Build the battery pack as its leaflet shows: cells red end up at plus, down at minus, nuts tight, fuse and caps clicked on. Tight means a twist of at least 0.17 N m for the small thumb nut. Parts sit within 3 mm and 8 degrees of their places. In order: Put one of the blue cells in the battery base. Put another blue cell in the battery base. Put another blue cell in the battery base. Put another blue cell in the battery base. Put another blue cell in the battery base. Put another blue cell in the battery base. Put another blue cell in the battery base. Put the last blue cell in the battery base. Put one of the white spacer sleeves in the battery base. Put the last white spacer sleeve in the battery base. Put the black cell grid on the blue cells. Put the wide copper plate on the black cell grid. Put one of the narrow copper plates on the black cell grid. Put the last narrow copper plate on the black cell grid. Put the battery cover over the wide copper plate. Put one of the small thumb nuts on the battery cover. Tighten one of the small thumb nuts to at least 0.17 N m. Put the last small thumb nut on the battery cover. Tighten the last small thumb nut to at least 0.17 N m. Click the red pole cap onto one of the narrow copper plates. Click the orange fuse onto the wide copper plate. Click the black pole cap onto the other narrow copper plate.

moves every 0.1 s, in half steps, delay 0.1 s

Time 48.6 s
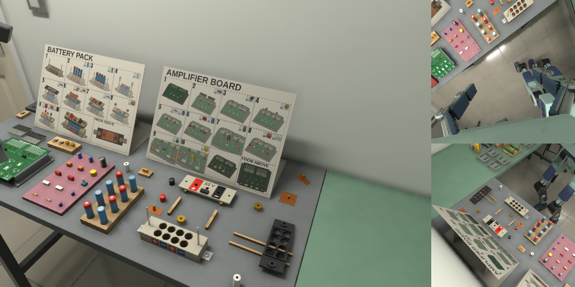C537 R409582354500600501572500431138e411493268

hold
B503502500
B512506500
B524512500
B536517500
B545522500
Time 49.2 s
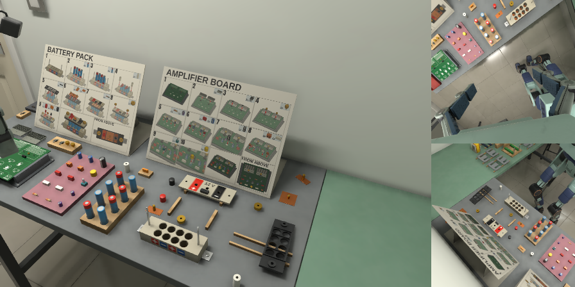C537 R411582361500600501572500431138e413493273

B551525500
B555527500
B555527499
B554526499
B550524500
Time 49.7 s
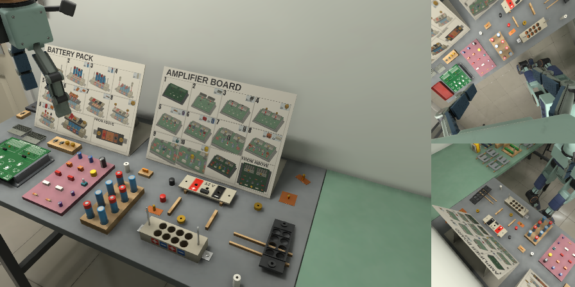C537 R421582392500600501572500430138e422493303

B542520500
B533516500
B521510500
B510505500
hold
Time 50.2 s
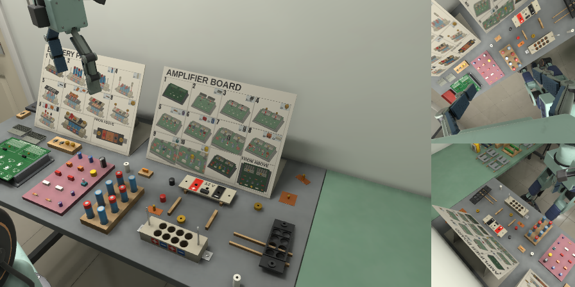C537 R428582411500600500572500430138e430493325

hold
hold
hold
hold
R504514492
R509532479500500500460
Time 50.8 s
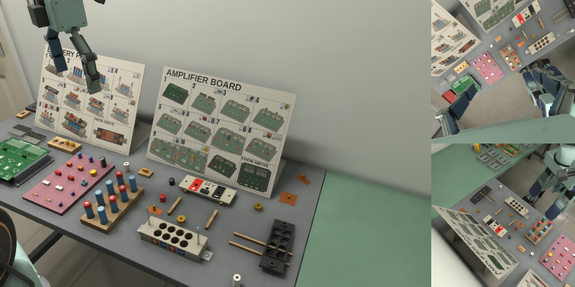C537 R427582411500600500572500430138e430493325

R516556469500498500460
R522572461500498500460
R522586457500498500460
R522592457500496500460
R520594461500494500460
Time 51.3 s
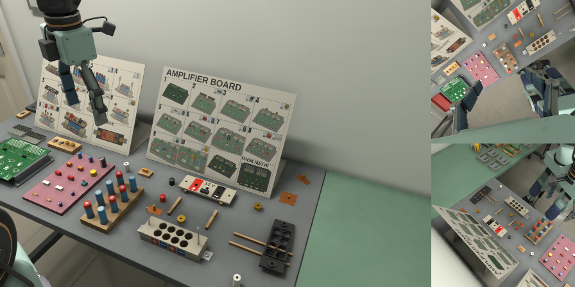C537 R432598403500600500573500432105e431493323

R516594467500496500460
R514596471500496500460
R513598475500496500467
R509594481500496500500
R505588486500496498500
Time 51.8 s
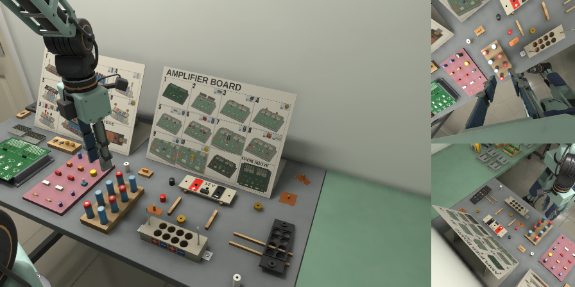C537 R436625394500600500576500435033e432495330

R504572492
R502554496
R502536498
R500522500
hold
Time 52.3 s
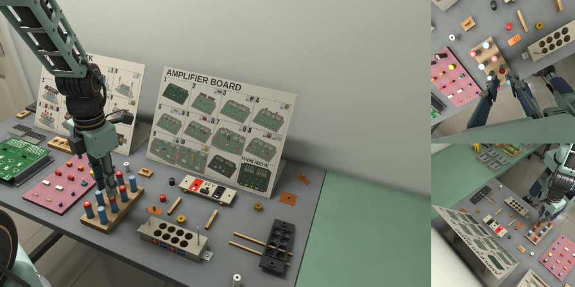C537 R437643392500600500577499436028e434501343

R500502500
hold
hold
R500518500
R500534500500498500500
R500536500
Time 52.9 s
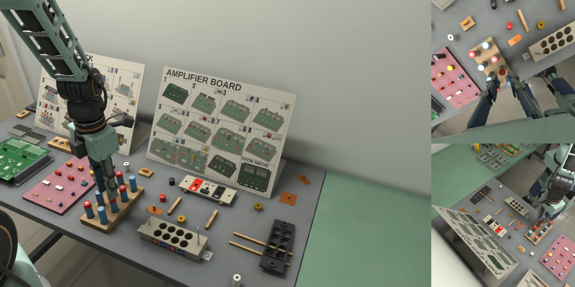C537 R437646392500600500577500436029e434502345

R500528500500500502481
R500516498
hold
hold
hold
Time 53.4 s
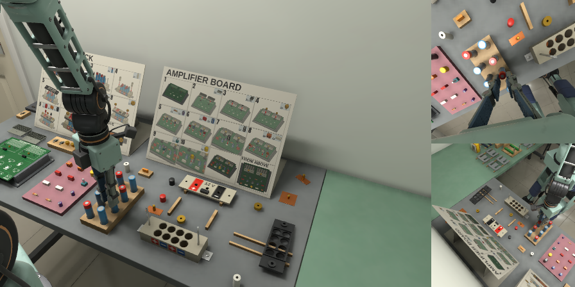C537 R437652392500600500577500437018e435505350

hold
R500496500
R500480502
R500462502
R508448504500494500500
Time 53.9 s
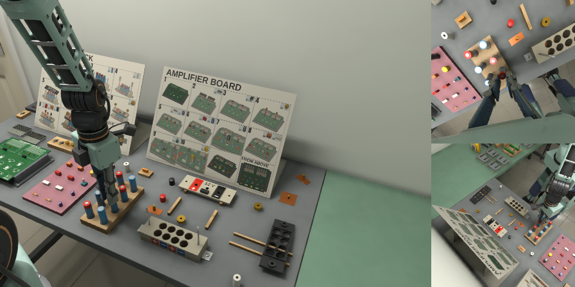C537 R437649392500600500577500437017e435504349

R520442505500488500500
R546450507500470500500
R572462506500452500500
R590478495500434500500
R597490479500424500500
